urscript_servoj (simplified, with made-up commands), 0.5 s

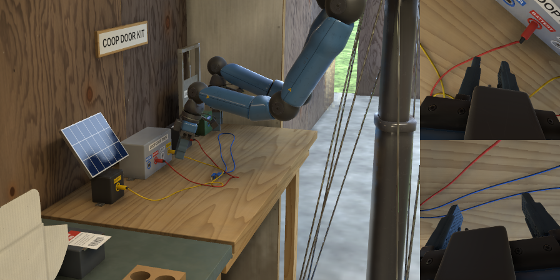R joints 8 11 102 0 -113 -8, 490 -271 121, 0 0 -100, 0 -100 0, 94. L joints -27 24 74 -11 -84 38, 598 5 85, 30 6 -95, 20 -98 0, 30. Torso joints 801. Base. Camera 279 2112 732, 10 -96 -27, -100 -10 -1
right: servoj([0.1363, 0.1931, 1.7767, -0.0006, -1.9707, -0.1366])
right: rq_move(0)
left: servoj([-0.4635, 0.4246, 1.2903, -0.1928, -1.4684, 0.6622])
left: rq_move(175)
set_torso([0.801])
set_base([0.000, 0.000, 0.0000])

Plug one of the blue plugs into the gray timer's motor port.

right: servoj([0.1416, 0.1931, 1.7749, 0.0019, -1.9684, -0.1409])
left: servoj([-0.4676, 0.4278, 1.2852, -0.1961, -1.4678, 0.6661])
left: rq_move(173)
set_base([-0.007, 0.020, 0.1638])
